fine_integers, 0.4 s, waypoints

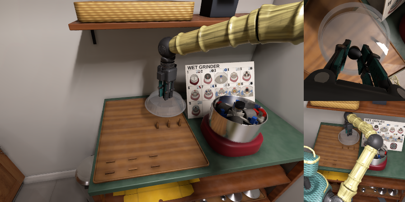R 794 31 167, 2 -1 -100, -68 -73 -1, 28. Base. Head 8 34. Camera 138 11 567, 82 11 -56, 14 -99 0
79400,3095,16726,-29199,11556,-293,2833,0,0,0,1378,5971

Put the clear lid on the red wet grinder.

66305,-2654,20910,-29259,11588,-100,0,-5,8,-2,1363,5971
